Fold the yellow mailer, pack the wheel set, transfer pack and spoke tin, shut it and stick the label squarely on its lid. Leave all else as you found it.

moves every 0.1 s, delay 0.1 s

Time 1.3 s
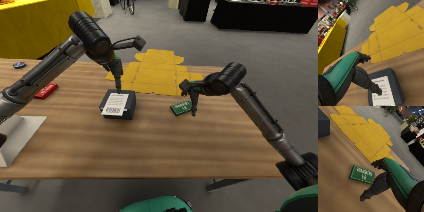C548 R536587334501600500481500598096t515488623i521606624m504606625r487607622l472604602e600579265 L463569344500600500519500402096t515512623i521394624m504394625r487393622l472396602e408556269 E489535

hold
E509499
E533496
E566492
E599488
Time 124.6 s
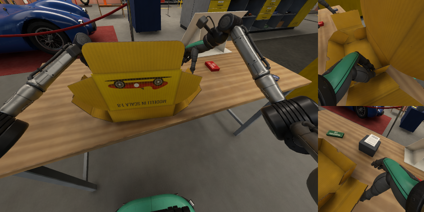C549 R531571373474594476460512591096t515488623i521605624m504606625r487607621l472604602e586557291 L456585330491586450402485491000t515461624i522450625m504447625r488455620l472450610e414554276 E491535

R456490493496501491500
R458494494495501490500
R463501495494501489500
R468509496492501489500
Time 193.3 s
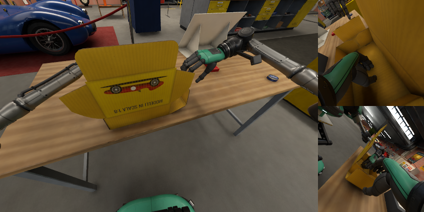C549 R539569349453588495418455466063t515507625i521585626m504586625r488586622l472588609e602542285 L472597331503598478404497471025t515473624i520433625m504435624r488432621l472430609e402558267 E491535

R528528511504498508500 Lm500497502r499502502
R515531507500499507500
R505521504499499504500
Lm499497501
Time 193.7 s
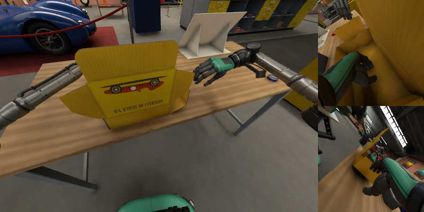C549 R552579354444583499424448462063t515507625i521585626m504586625r488586622l472588609e600546286 L472596331503598478404497471025t515473624i520433625m504434625r487433622l472430609e402558268 E491535

R499501501500500499500
hold
hold
R490511499498499503500
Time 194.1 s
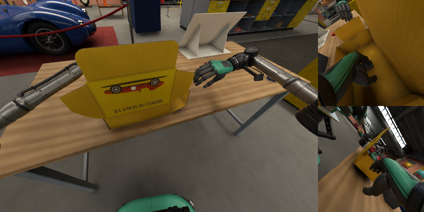C549 R552580354443582499424447462063t515507625i521585626m504586625r488586622l472588609e599547287 L472596331503598479404497471025t515473624i520433625m504433625r487433622l472430609e402558268 E491535

R481521497497498506500 Lm500497501r500502500
R476524495496498507500
R476520494494498507500e487521501
R474512493492498506500e487521501
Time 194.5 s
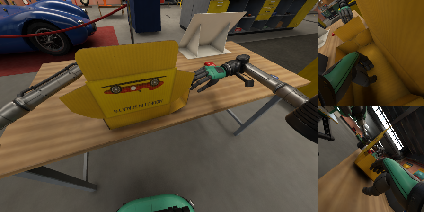C549 R546587352437578495429440462063t515507625i521585626m504586625r488586622l472588609e596551287 L472596331503598478404497471025t515473624i520433625m504433625r487433622l472430609e402558267 E491535

R473504492489499505500e489517500
R473499491488499504500e491514499
R474497491488499504500e492514498
R475497491489499503500e493514496
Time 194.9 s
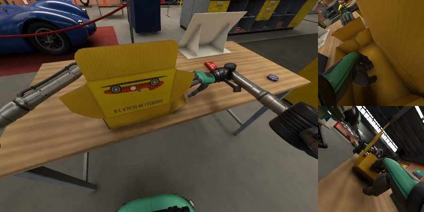C549 R534589348431571483435430471063t515507625i521585625m504586625r488586622l472588609e591559288 L472596331503598478404497471025t515473624i520433625m504433625r487433621l472430609e402558267 E491535

R475496491490500502500
R476495492492500500500
R477494492493500499500e497509496
R478493493496500497500m501499500
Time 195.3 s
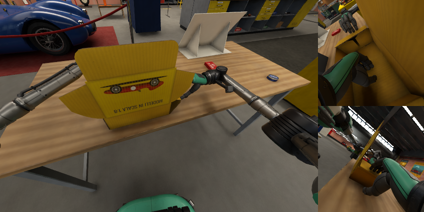C549 R524586344429565472438424481063t515507625i521585626m504586625r488586622l472588609e589564287 L472596331503598478404497471025t515473624i520433625m504433625r487433621l472430609e402558268 E491535

R480491494499500495500 Lm500497502
R481490494502499492500
R481490494503499490500
R479491494504499488500 L496510498
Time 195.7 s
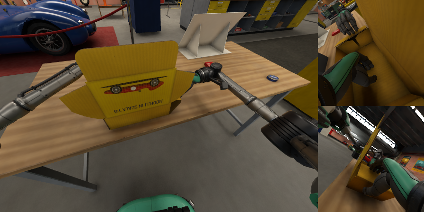C549 R516583341434569470432428482063t515507625i521585626m505586625r488586622l472588609e590564286 L472597331503598478404497471025t515473624i520433625m504433625r488433621l472430609e402558268 E491535

R478493494505499486500r500498500l500499500
R479499495506499485500t500509500i500496500m500498500r500494500l500495500
R483503496505499486500
R490503498503499492500l500497500
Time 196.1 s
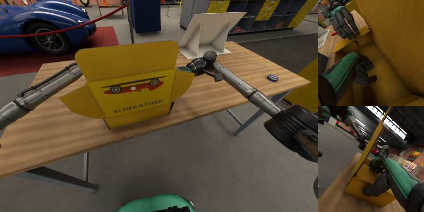C549 R508581338450583475420445477064t515506625i521584626m505586625r488584622l472585609e590560288 L472597331503598478404497471025t515473624i520433625m504433625r488433622l472430609e402558267 E491535

Rt500507500i500497500m499497500r500497500l500497500
R498501500500500500500
Rt500508500m500497500r500498500
Lm500495502
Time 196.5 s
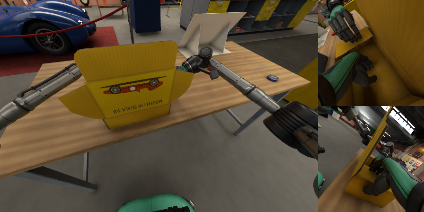C549 R506581337457587477416452475058t516509625i521580626m504583625r488579622l472581609e589559289 L472597331503598478404497471025t515473624i520433625m504434625r488434621l472430609e402558267 E491535

Rt499505500i500501500m500499500 Lr499500501
R498502500499500498500t499508500i500499500
R497505499497500493500t499508499
R497507498496500488500i500499500m500498500r500499500 Lm500494502
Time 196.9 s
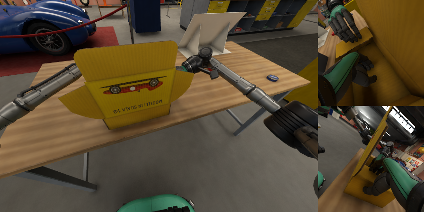C549 R506582337458588477415453475057t515509625i521580626m504583625r488578622l472580609e589559289 L472597331503598478404497471025t515473624i520433625m504434625r487434621l472430609e402558267 E491535

R497507499496499485500e492488510 Lr500499501
R497508499495497484500t502505500e488487512 Lm500494503
R498509500495496484500e484489512
R498509501495497485500t502508500i500496500m500496500l500495500 Lm499494503r499499502
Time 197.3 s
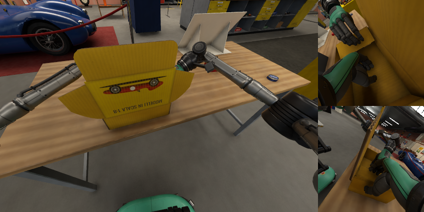C549 R506584336477593472408470476052t513513624i521579626m504581625r488578622l472580609e585554293 L472596331503598478404497471025t515473624i520433625m504434625r488433621l472430609e402558267 E491535

R500509501495497487500
R501509501495497490500t501508499i500496499m500496499l500496500
Rt501509499i500496499m500496499l500497500
Rt501509499i500496499r500498500l500497500
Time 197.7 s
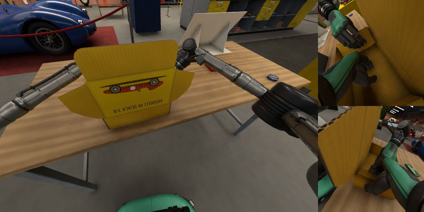C549 R507587336497593465405486473043t515518624i521575625m504577625r488578622l472575609e578551297 L472596331503598478404497471025t515473624i520433625m504433625r487433622l472430609e402558267 E491535

Rt501510499i500496500m500496500
Rt500511499i500496500m500496500r500498500l500498500 Lm500494502
Rt501512499i500496500m500495500r500498500 Lr500499501
Rt501514497i500496499m500495499l501498500 Lm500493502
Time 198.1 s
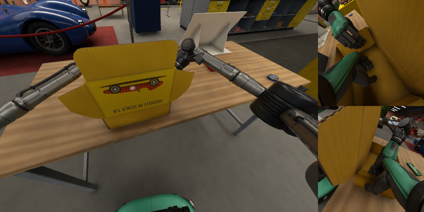C549 R507587336498593464405487472037t515520624i521569625m504575625r488576622l472572609e578550297 L472596331503598478404497471025t515473624i520433625m504434625r487433622l472430609e402558267 E491535

Rt501516497i500496499m500494499r500498500l501497500
Rt500513498i500498500m500496499 Lr499498501
Rt500508499i500501501m500498500
Rt500506499i500503501r500499500
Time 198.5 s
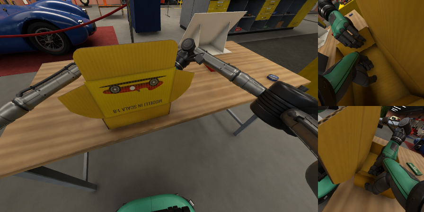C549 R507587337498593464405487472032t515522624i521566624m504571625r488575622l473569609e578550297 L472596331503598478404496471025t515473624i520433625m504434625r488433622l472430609e402558267 E491535

Rt500504499m500500501
Rt500503500i500503500m500501500
Rt500503500
Rt500503500
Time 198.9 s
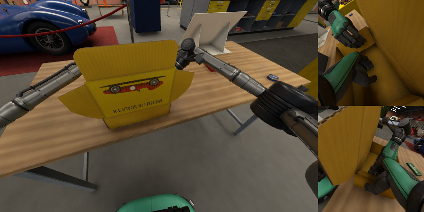C549 R507587336498593464405487472036t515520624i521569625m504572626r488574622l473569609e578550297 L472596331503598478405497471025t515473624i520433625m504433625r488432621l472430609e402558267 E491535

Rt500503500i500501500
hold
R499503501499500499500t501506499i500499500m500499500
R500506502497499497500t501516497i500494499m500496499r500498500
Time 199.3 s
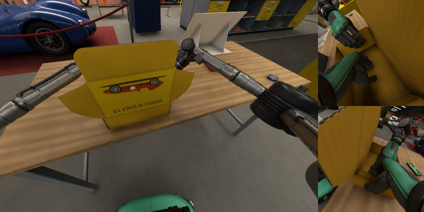C549 R507587336498593464405487472038t515518625i521571625m504572625r488574622l473569609e578550297 L472596331503598478405497471025t515473624i520433625m504433625r488432621l472430609e402558267 E491535

R501509502495498495500t502528493i500488497m500493498r500496499
R500510502494498494500t502530492i500488497m500492498r500495499 Lm499494503
R499510502494498495500t501528491i500490497m500492498r500495499l499499500
R498509502494498495500t501525491i499489497m500492498l499496500
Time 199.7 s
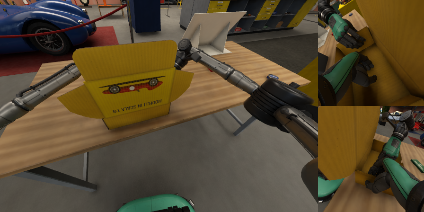C549 R508589337506591459405493471020t517529623i521562623m504567624r488569621l473569609e573549299 L471596331503598478405496470025t515473624i520433625m504434625r487434621l472430609e402558267 E491535

R499509502493499496500t500524491i499488496m500492497r500497500 Lm499492503
R500510502493499496500t499524491i499488496m501492498 Lm500492503
R501511502493499496500r500497500l501498500 Lm500492503
R501511502494499496500t498521492i500488496r500497499 Lm500492503
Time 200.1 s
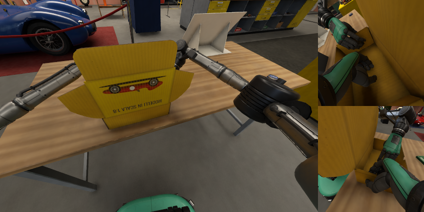C549 R509590338512586451405496469014t518533622i521561623m504564623r488567621l472566609e566548301 L471596331503598478405496470025t515473624i520433625m504434625r487433621l472430609e402558268 E491535

R501511502494499496500t497520493m500494498r500497499
R502510502495499497500t496519493r500497500 Lm500492503r500498501
R502509502t496521493i499485495m500492499r500498500l500498499
R502509501
